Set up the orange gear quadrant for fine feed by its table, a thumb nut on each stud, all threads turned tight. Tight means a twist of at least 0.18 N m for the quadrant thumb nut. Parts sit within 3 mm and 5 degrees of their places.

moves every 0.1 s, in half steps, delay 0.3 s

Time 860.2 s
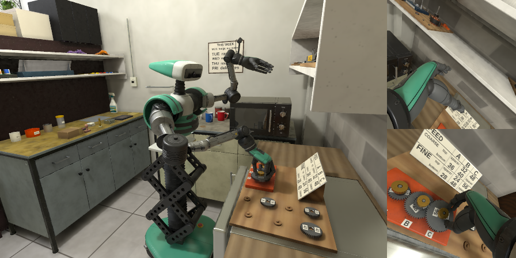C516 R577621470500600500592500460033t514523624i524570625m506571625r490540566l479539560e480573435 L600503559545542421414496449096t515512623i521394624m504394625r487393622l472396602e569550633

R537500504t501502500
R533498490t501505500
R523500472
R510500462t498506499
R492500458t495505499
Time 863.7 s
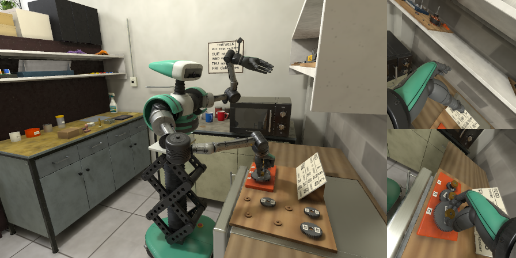C516 R576622474500600500558500581022t515530624i523566624m506567625r490540563l479539558e483573436 L600503559545542421414496449096t515512623i521394624m504394625r487393622l472396602e569550633

R500500500500592500500t501514496i500497499m500492497r500500497l500500498
R500500500499594498500m500491497l500501498
R502500499497594499500t504516495i499496499m500489496r500501498l500501498
R502500499498594501500t505513497i499497500m500490497l500501498e527508510
R502500499500594500500t506516495i499496499m500489496
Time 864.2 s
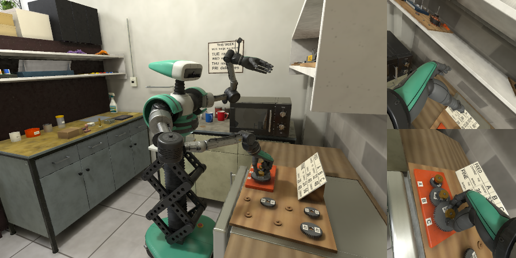C516 R576622475499600500593501537022t513530624i524566624m506567625r490540559l479540554e476571433 L600503559545541421414496449096t515512623i521394624m504394625r487393622l472396602e569550633

R502498499499594498500t507518494i498493498m499488495r499501499l500501499
R501498502497588499500t507520494i498491498l500501499
R501498502498558501500m499489496r499501499
Rt508520494m500493498r500501499
Rt510520494i499490497r500502499
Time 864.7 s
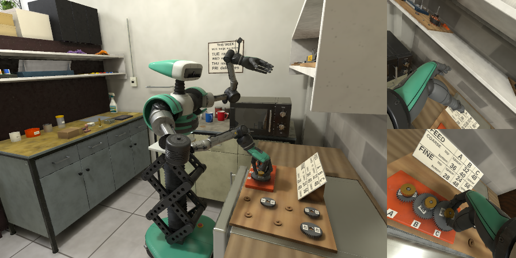C516 R576622474500600500586500449020t512530623i524567625m506564624r490541557l478541552e483574436 L600503559545542421414496449096t515512623i521394624m504394625r487393622l472396602e569550633

R503498501500500500500
R504498502500504500500
R504498502500518500500t511520493i498491497e518498508
R504498502501528502500
R504498502501522502500t512520493
hold
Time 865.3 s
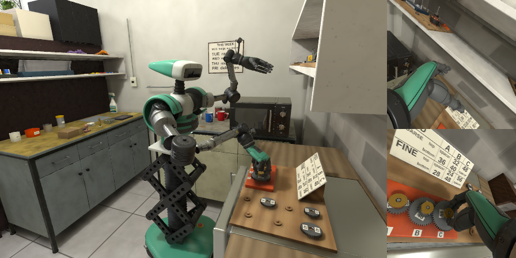C516 R576622474500600500576500435019t511531624i524566625m506563624r490543556l478542551e488576439 L600503559545542421414496449096t515512623i521394624m504394625r487393622l472396602e569550633

Rt514520493i497490497
hold
R504498502500504500500
R505498504500516500500
R508498505500528500500t513520493m500497499
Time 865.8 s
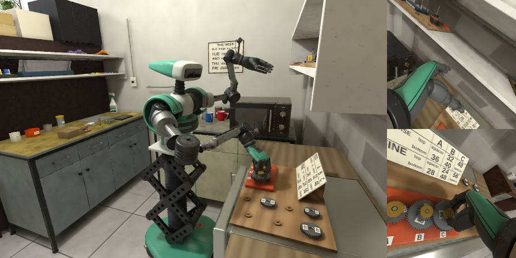C516 R576622474500600500566500425019t510531623i524567625m506563624r490543556l478542551e491576441 L600503559545542421414496449096t515512623i521394624m504394625r487393622l472396602e569550633

R509498507502524499500
hold
hold
Rt511515495i499492497m500499499
Rt504505499i500497499m500499500
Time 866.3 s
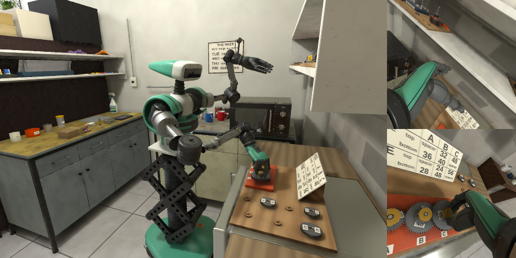C516 R575622474500600499556500417017t512532624i523567625m506559623r490543556l478542551e494577443 L600503558545542421414496449096t515512623i521394624m504394625r487393622l472396602e569550633

Rt500499500i500501500m500501500
Rt501499500i500501500m500501500
Rt502498500i500502500m500502500
Rt502499500i500503500m500502500
Rt502497500i500504501m500503500
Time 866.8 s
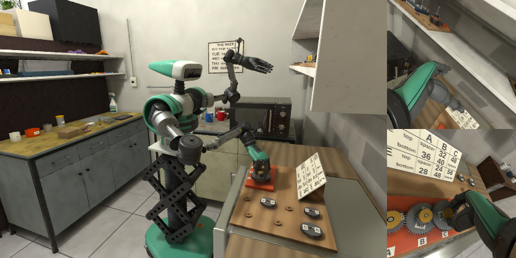C516 R576622474500600500554500416020t509530624i523568624m505561624r490543556l478542551e494578443 L600503559545542421414496449096t515512623i521394624m504394625r487393622l472396602e569550633

Rt502498500i500501501m500503500
R501500502t502498500i500499500m500502499
Rt500499500i500496499
hold
Rt499500500i500498500m500499500
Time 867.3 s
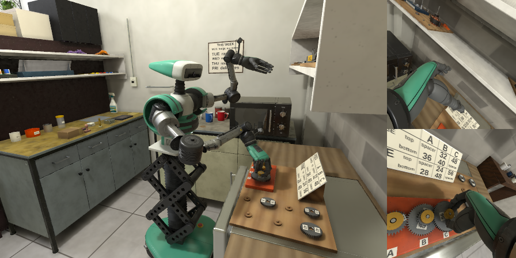C516 R577622475500600500554500416028t511526624i523572625m505566624r490543556l478542551e495578443 L600503559545542421414496449096t515512623i521394624m504394625r487393622l472396602e569550633

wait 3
R500500500501458502500
R500500500501418502500e439476460
R497498499500398500500
R497498499502396499500
R498498501503396501500
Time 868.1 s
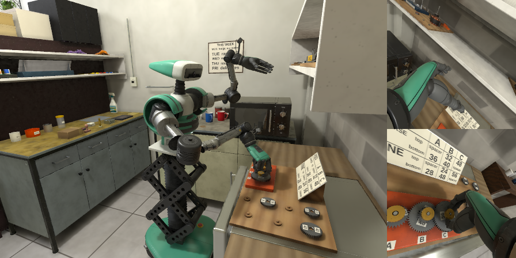C516 R577622475499600500569501427027t511525624i523568625m505566623r490543556l478542551e493577442 L600503559545542421414496449096t515512623i521394624m504394625r487393622l472396602e569550633

R499496503503402498500t504502501i501502501m501503502r500497510l501497509
R501496502502436496500t504503500i501500500m501501501
Rt504516496i500493498m501494498r500498506l501499505
Rt504531488i498483495m500485494r500501499l500501498
Rt504534486i498483495m499484494r500500497l501500497
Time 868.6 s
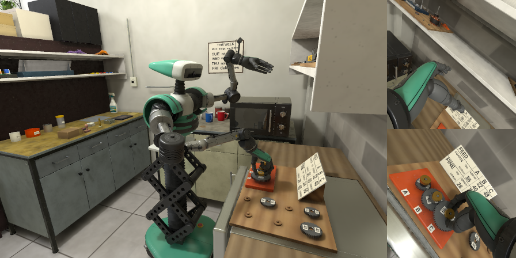C516 R576622475499600500600501507028t513526624i523569625m506568625r490541561l479539555e477571434 L600503559545542421414496449096t515512623i521394624m504394625r487393622l472396602e569550633

Rt504533485m499484493r500500497l501500498
Rt505534485i498484495m499483494r500500497l501501498
Rt505536483i498483494m500483493l500500498
R500500500500502500500t505532486i498485495m500485494r500500497l500500498
R500500500500516500500t504527489i498488496m500487495r500501497l500500498e504496500
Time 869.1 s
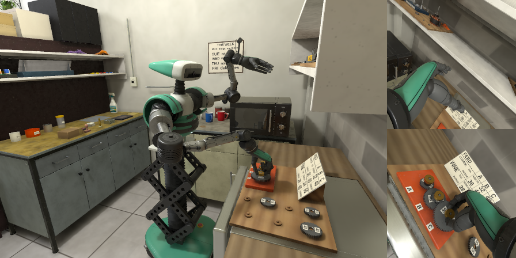C516 R576622475500600500599500511020t514530623i524565624m505565624r490540562l479539556e476571433 L600503559545542421414496449096t515512623i521394624m504394625r487393622l472396602e569550633

R500500500500532500500t503522492i498491497m500490496l500501498
R500500500498540501500t503518494i498493498m500492497r500501498l500501498
R502500499498538501500t504515496i498494499m500492498r500501498
R502500499500526500500t506514496i498495499m500491497l500501499
Rt508514496m500492497r499501499
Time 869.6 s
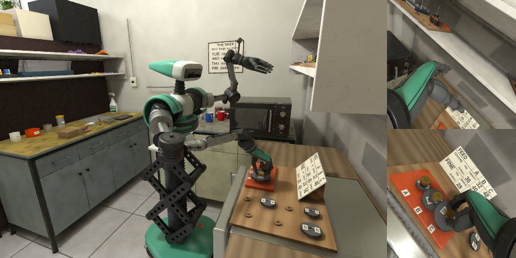C516 R576622475500600500600500497021t512530623i525565624m506566625r490541557l479540552e477571433 L600503559545542421414496449096t515512623i521394624m504394625r487393622l472396602e569550633

Rt508514496
hold
Rt507518495i499493498m499491497r500501500
Rt507521493i498490497m499490496
Rt508523492m499489496
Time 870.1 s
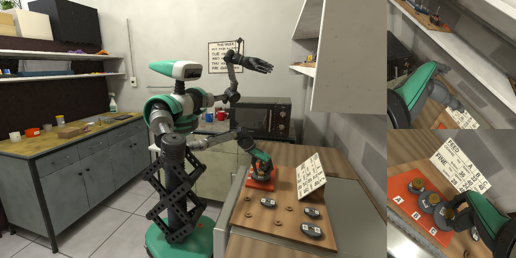C516 R576622475500600500598500482022t512529624i524566625m507566625r490542556l478542551e479572434 L600503559545542421414496449096t515512623i521394624m504394625r487393622l472396602e569550633

Rm500490496
R501498502500502500500
R501498502500514500500
R501498502500524500500t508521493
R501498502500520500500
Rt508520494i498491497m499492497
Rt506519494i499492498
Rt505518494i499493498
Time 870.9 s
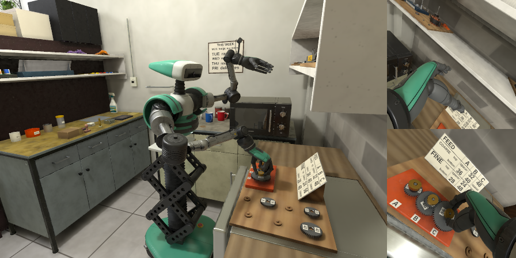C516 R576622475500600500596500474021t513529624i524566625m506565624r490543556l478542551e480573435 L600503559545542421414496449096t515512623i521394624m504394625r487393622l472396602e569550633

hold
hold
R500500500500514500500t505519494i498492498
R500500500500526500500
R500498500500522500500
hold
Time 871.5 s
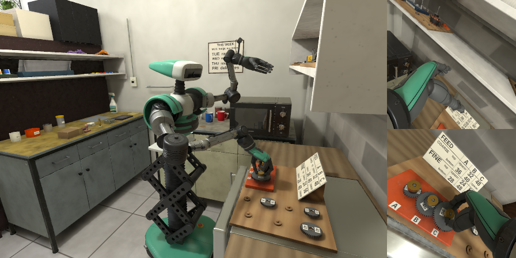C516 R576622475500600500595500470021t516529624i524565625m505565624r490543556l478542551e481573435 L600503559545542421414496449096t515512623i521394624m504394625r487393622l472396602e569550633

hold
hold
hold
hold
R499500498498514501500t505518495
R499500498498526501500
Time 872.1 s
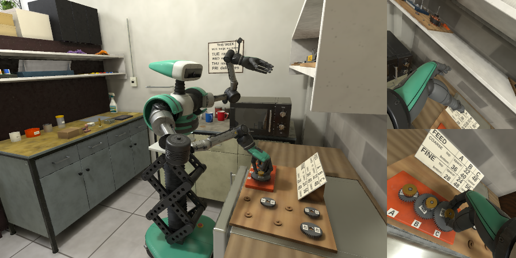C516 R577622475500600500591500459021t515530624i524565625m506566625r490543556l478542551e483574436 L600503559545542421414496449096t515512623i521394624m504394625r487393622l472396602e569550633

R499500498500522500500e515498505
hold
Rt507517495i499493498m500492497
Rt507516495
hold
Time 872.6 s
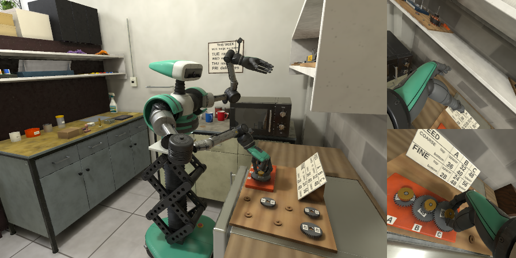C516 R577622475500600500586500448021t513529624i524565625m506566625r490543556l478542551e485574437 L600503559545541421414496449096t515512623i521394624m504394625r487393622l472396602e569550633

Rt507515496
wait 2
R499500498500514500500
R499500498500526500500
R499500498500522500500
hold
Rt507516495m500495498
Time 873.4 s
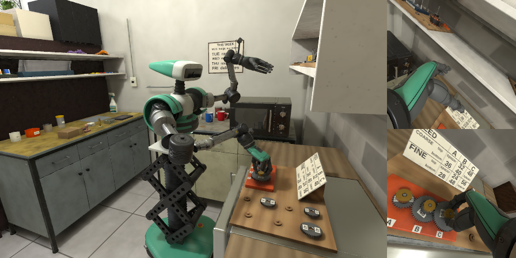C516 R577622475500600500582500443022t514529624i525565625m506566625r490543556l478542551e486574437 L600503559545542421414496449096t515512623i521394624m504394625r487393622l472396602e569550633

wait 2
Rt503508498i499496499m500498499
Rt500499500i500499500m500499500
Rt500499500i500501500m500501500
Rt501498500i500502500m500501500
Rt501498500i500502500m500502500
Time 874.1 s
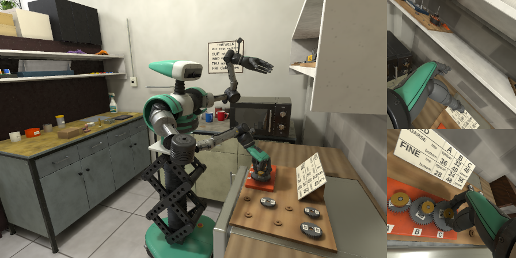C516 R576622475500600500578500438022t515529624i524566625m506564624r490543556l478542551e487575438 L600503559545542421414496449096t515512623i521394624m504394625r487393622l472396602e569550633

Rt501498500i500503500m500503500
Rt500498500m500503500
hold
Rt500498500r500498502l500499502
Rm500501500r500497504l501497503
Ri499500500m501501501r500498507l501498505
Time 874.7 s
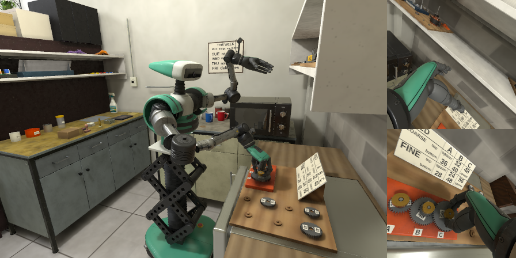C516 R576622475500600500578500438030t514525624i525570625m506569624r490543556l478542551e488575438 L600503559545542421414496449096t515512623i521394624m504394625r487393622l472396602e569550633

Rm501501501
Rr500500504l500500502
Rm500501500l500500502
Rr500500502
R500500500500478500500r500500502
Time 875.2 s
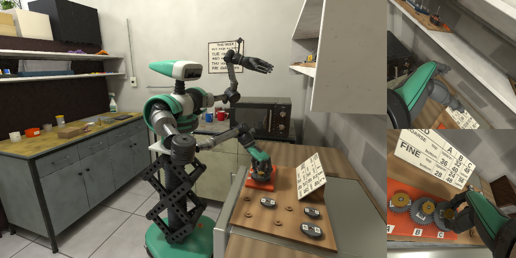C516 R576622475500600500578500438032t514523624i524570625m506570625r490540563l479539556e488575438 L600503559545542421414496449096t515512623i521394624m504394625r487393622l472396602e569550633

R501500502501438502500r500500502l501500502
R498498501501408502500
R498496501502396499500e448474475
R500496500501418497500t501504500i500495500m500495500
R502498499501458497500
Rt500504500i500495500m500495500
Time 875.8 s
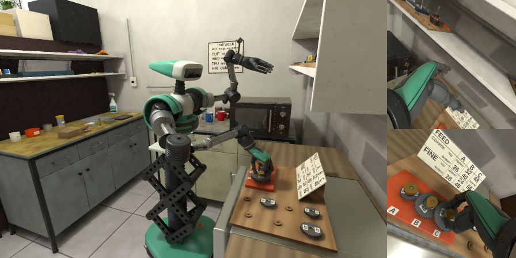C516 R577622475499600500592501462033t514523624i524570625m506571625r490540566l479539559e481573435 L600503559545541421414496449096t515512623i521394624m504394625r487393622l472396602e569550633

Rt500503500i500496500m500496500
Rt501507499i500497499m500497499
Rt502523493i499489497m499490496r500500497l500500498
Rt504536484i497483493m499483491
Rt505537483i497482493m499482491r500500497l501500497
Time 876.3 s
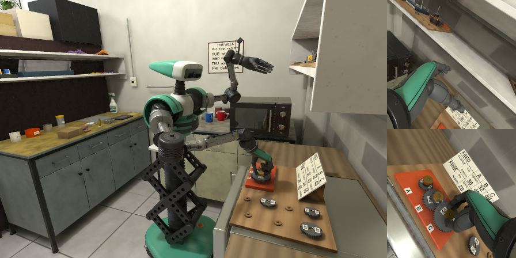C516 R577621475500600500600500508025t515526624i524566625m506567625r490540566l479539559e477570433 L600503559545542421414496449096t515512623i521394624m504394625r487393622l472396602e569550633

R500500500500508500500i497481493m500481492r500500497l501501497
R500500500500522500500t505535484r500500497
R500498500500534500500t505532486i497483494m500483493r500500497l500500498
R500500500500540500500t505528489i497486495m498485494r500500497l500500498
R501500497500532500500t506522492i498489496m498487495l500500498
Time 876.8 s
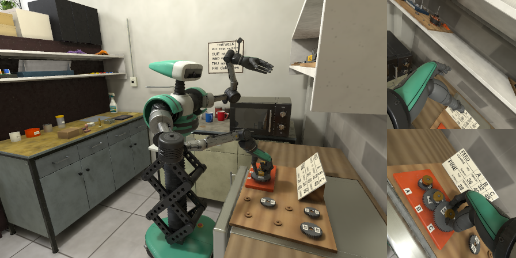C516 R576622475500600500600500506020t514530624i524563625m506565625r490540563l479539556e477570433 L600503559545542421414496449096t515512623i521394624m504394625r487393622l472396602e569550633

Rt508518494i498492497m499489496r500501497l500501498
Rt507515496i498494499m500490497l500501498
Rt503514496i498495499
Rt503517495i498493498m499488496r500501499l500501499
R500500496498502501500t502517495
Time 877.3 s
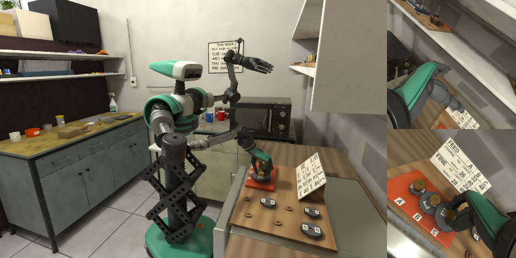C516 R577622476500600500598500481020t515529624i524562624m506566625r490541558l479540552e479572434 L600503559545541421414496449096t515512623i521394624m504394625r487393622l472396602e569550633

Rr499501499
Rt503518495r499501499
hold
R497500495500508500500
R497500495500520500500
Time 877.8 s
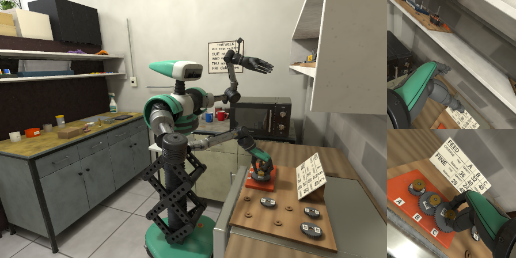C516 R577621476500600500598500480020t515529624i524562625m506566626r490542557l478541551e480572435 L600503559545541421414496449096t515512623i521394624m504394625r487393622l472396602e569550633

R499500494500522500500
Rt503516495i499494498
hold
Rt504516495i499496498m499488495
Ri499496499
Rt504515496
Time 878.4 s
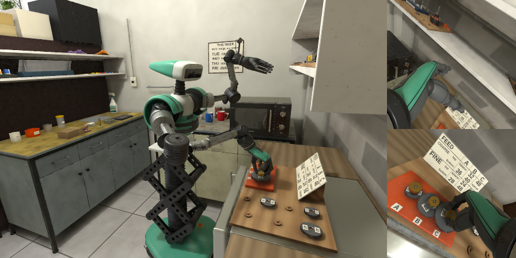C516 R577621476500600501595500470020t514529624i524561625m506567626r490542556l478542551e481573435 L600503559545541421414496449096t515512623i521394624m504394625r487393622l472396602e569550633

Rt504518494i498494498m500487495
Rt504519494
Rt504518494
R496500493498508501500
R496500493498520501500
R498500492498524501500
Rt506519494i498493498m499485494
Rt506520493
Rt507521493i499492498m498485494
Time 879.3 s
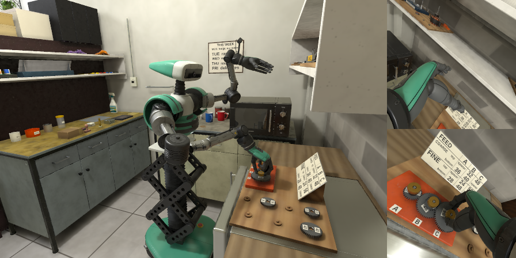C516 R577621476500600500593500464020t514530624i524562625m507567626r490542556l478542551e482573436 L600503559545541421414496449096t515512623i521394624m504394625r487393622l472396602e569550633

hold
hold
R497500495500514500500e509496504
R498500497500524500500t505520494m500488495
R498500497500520500500t504518494i497492497
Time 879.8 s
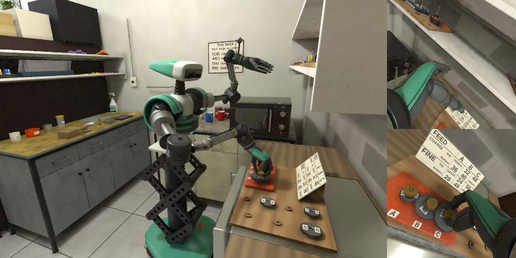C516 R577621476500600500591500459021t515529624i524563625m506566625r490542556l478542551e483574436 L600503559545541421414496449096t515512623i521394624m504394625r487393622l472396602e569550633

Rm500489495
Rt505517495i498493498m500489496
hold
Rt506521493i498491497m499488495
Rt506520494
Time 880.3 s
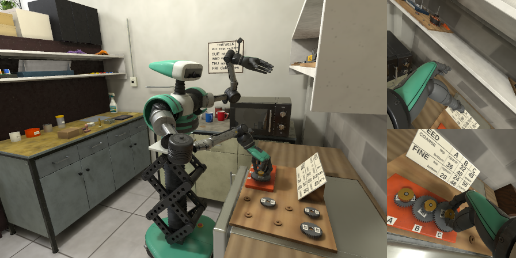C516 R577621475501600500586500449021t514529624i524563625m506566625r490542556l478542551e485574437 L600503559545541421414496449096t515512623i521394624m504394625r487393622l472396602e569550633

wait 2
R499500498499512503500t506522493i498490497m500487495
R499500498499524503500
R496498498500520500500
R496500498
Rt502519494i498492498
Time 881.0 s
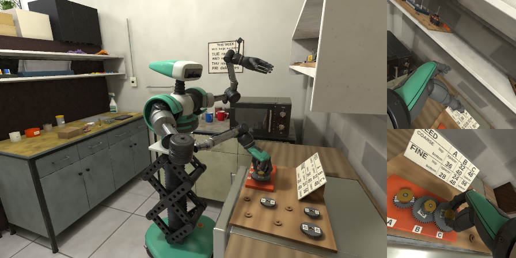C516 R577622475500600500583500444021t514529624i524563625m506566625r490542556l478542551e486574437 L600503559545542421414496449096t515512623i521394624m504394625r487393622l472396602e569550633

Rt502518494i498493498m499488495
Rt501516495i498494498
Rt501515495m499490496
Rt501514496i498494498m500489496
Rt501514496
Rt500511497i499496499m500491497
R495500496t500504499i500498500m499497499
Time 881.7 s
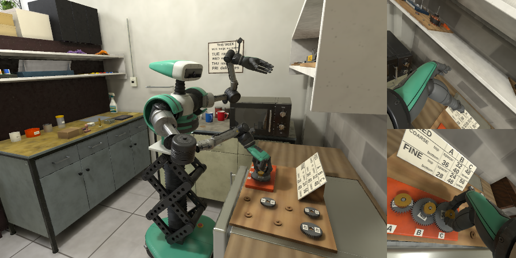C516 R577621476501600500580500439020t518530624i524562625m506566625r490542556l478542551e488575438 L600503559545542421414496449096t515512623i521394624m504394625r487393622l472396602e569550633

Rt500499500i500501500m499500500
Rt500499500i500501500m500501500
Rt500498500i499501500m500502500
Rt500498500i499501500m500502500
Rt499496500i499505500m500504500r500499501l500499501
Rt498496500i500505499m500502500r500497503l501498503
Ri500505499r500498506l501498505
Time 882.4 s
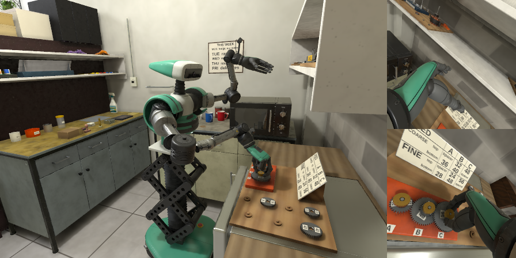C516 R577621475500600500579500439025t518527624i524566626m506568626r490542556l478542551e487575438 L600503559545542421414496449096t515512623i521394624m504394625r487393622l472396602e569550633

Ri500502500
Rr500500503
Rt499500500i500499500r500500502l500500502
Rr500500502
Rr500500502l500500502
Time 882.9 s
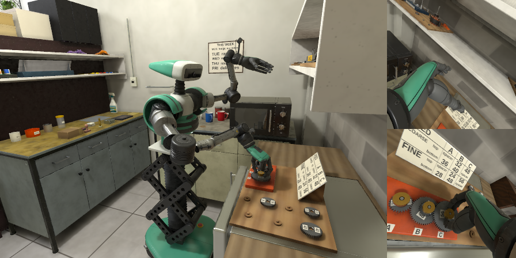C516 R576622475500600500579500439034t516523624i524572625m506571626r490540562l479539556e487575438 L600503559545542421414496449096t515512623i521394624m504394625r487393622l472396602e569550633

Rr500500502
R500496500r500500502l501500502
R500482500
R502468503500498500500i500501500m500499499
R505468513500486500500i500499500
R510478524500472500500i500499500
R514490531500456500500
R515498533500446500500e494490494
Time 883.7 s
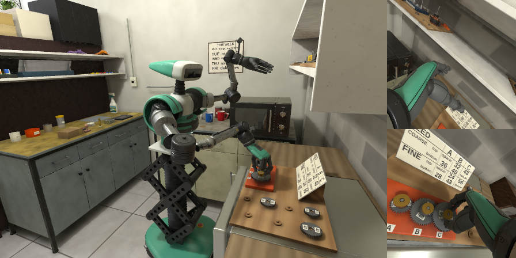C516 R577619475500600500579500439033t515523624i524571625m506571626r490540566l479539559e488574438 L600503559545542421414496449096t515512623i521394624m504394625r487393622l472396602e569550633

R515500533501440502500e491488493
R514500531501440502500e495492496
R514502531502444499500e499498498
R512508532502454499500e503502501
R509516523502472499500
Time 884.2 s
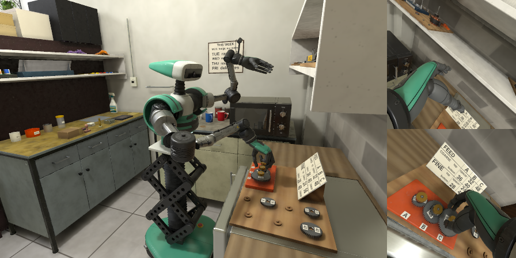C516 R580616483499600500597501475032t515523624i524570625m506570625r490540566l479539559e487572437 L600503559545542421414496449096t515512623i521394624m504394625r487393622l472396602e569550633

R504524511
R500526504
R501518502
R500510500
hold
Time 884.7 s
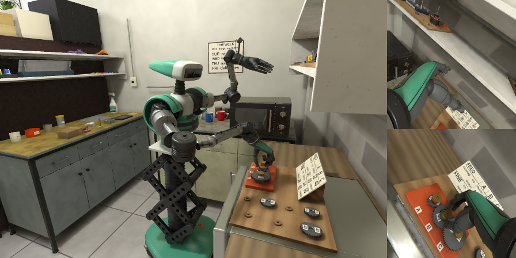C516 R583619489499600500600501508032t515523624i524570625m506570625r490540566l479539559e488572438 L600503559545542421414496449096t515512623i521394624m504394625r487393622l472396602e569550633

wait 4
Rt500502500i500498500m500498500
Rt500505500i500496500m500496500
R500500500i500496500
Rt500504500i500496500m500496500
Rt499500500i500501500m501500500
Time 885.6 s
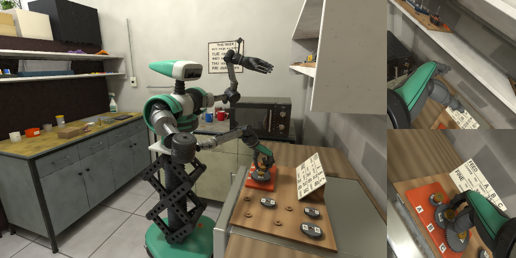C516 R583621489500600500600500508032t515523624i524570625m506570625r490540566l479539559e488573438 L600503559545542421414496449096t515512623i521394624m504394625r487393622l472396602e569550633

Rt501514496i499494499m500494498r500500499l500500499
Rt503528490i498488496m499487495r500500497l500500497
Rt504536484i498483494m499483492
R500500500500502500500i498483494m499483492r500500497
R500500500500514500500t504532486m500483493r500500497l501501498
R500498500500530500500t503527490i498487496m500486495l501501498
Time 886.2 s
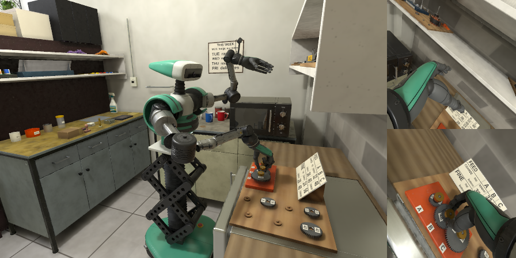C516 R583622489500600500600500508021t515530624i523565625m506566625r490540564l479539558e488573438 L600503559545542421414496449096t515512623i521394624m504394625r487393622l472396602e569550633

R500498500499538498500t503524491i497488496m500487495r500500497l501501498
R500500500499536498500t505525490i497488496r500501497l500500498
R502500499498524501500t506525491l500500498
R501498497t508525491r500501497l500500498
Rt509524492i498490497l500501498
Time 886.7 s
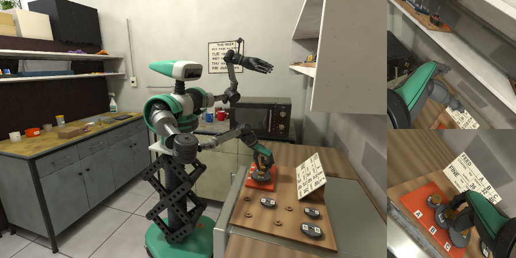C516 R583622490500600500599500487020t512530624i524564625m506566625r490540560l479540554e490575439 L600503559545542421414496449096t515512623i521394624m504394625r487393622l472396602e569550633

Rt510523492m499487495r500501498
Rt510522493i498491497r500501499
Rt510521493m500488495r500502499l500501499
hold
Rt510522493
R499500498500504500500t510524492i498490497m499487495
R499500498500514500500t511525491i497489496
R499500498500522500500
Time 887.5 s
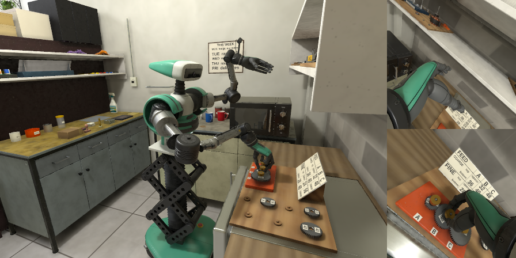C516 R583622490500600500598500481021t512529624i524564625m506566625r490542556l478542551e491575441 L600503559545541421414496449096t515512623i521394624m504394625r487393622l472396602e569550633

R501500497500518500500i497489497m499486495
R499500494500510500500t503523491m500485494
Rt501524491i498490497m500484494
R496498493t495518493m500484493
Rt494516494i499492497m499485494
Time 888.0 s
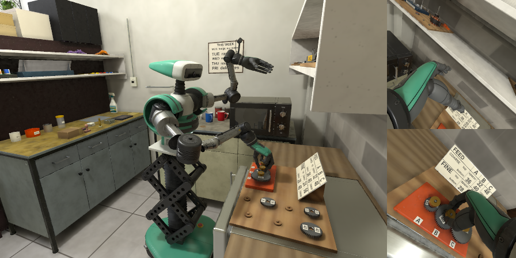C516 R583622490500600500596500471018t520531624i523562624m506567625r490543556l478542551e493576442 L600503559545541421414496449096t515512623i521394624m504394625r487393622l472396602e569550633

Rt493514495i499493497m500487495
Rt492513496i499494498
Rt491512496i499495498
Rt490509497i499497499m500491497
R497500495t489505498i499499499m500493497
R497500499t489503499i499500500m500494498
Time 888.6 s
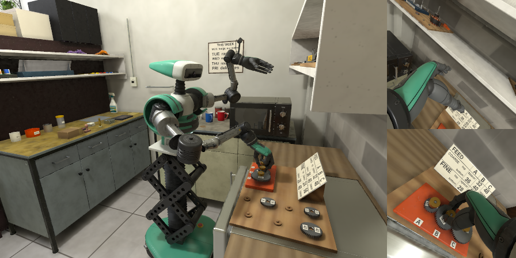C516 R583622490500600500595500469015t523534623i524561624m506566625r490543556l478542551e493576442 L600503559545541421414496449096t515512623i521394624m504394625r487393622l472396602e569550633

R498500501t490502499i500501500m500495498
R499500503t492501499l500500501
R501498506t494501500i501502501m500495499r499500501l501499501
R501492509t496501500m500497499
R500482507t500501500i499500500m500499500r500499500l500500499e506488499
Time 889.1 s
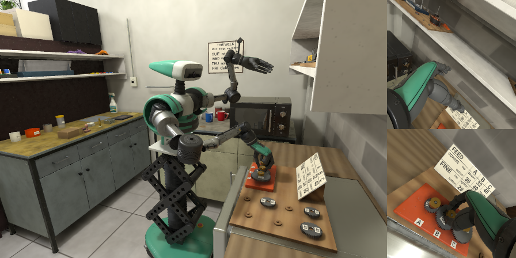C516 R583622491500600500595500469019t519532624i523563624m507567625r490543556l478542551e494576442 L600503559545541421414496449096t515512623i521394624m504394625r487393622l472396602e569550633

R499474503500494500500t503501499i499499499m500500499r501500499
R497478495500476500500t503499499i500500499m500501499
R495488491500454500500t501494500i500505500m500505500r500499502l500500501
R495496487500442500500t498493501i501506501m500503501r499499504l501499503
R496504486502444499500t498494501i500505501m500502500r500497505l501498506
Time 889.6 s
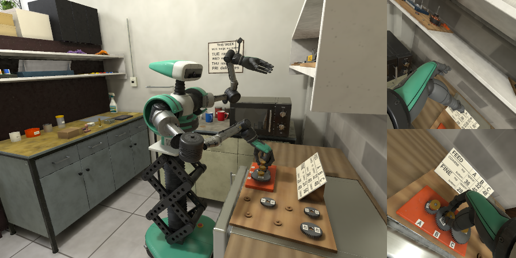C516 R584618492500600500596500472019t518531624i523563624m507567625r490542556l478542551e495575442 L600503559545542421414496449096t515512623i521394624m504394625r487393622l472396602e569550633

R497512490502466499500t498497501i500503501r500499506l501499504
R498520497500488500500t498498500
R500520500r500501503l500500502
R500516500r500500502
R500508500r500500502
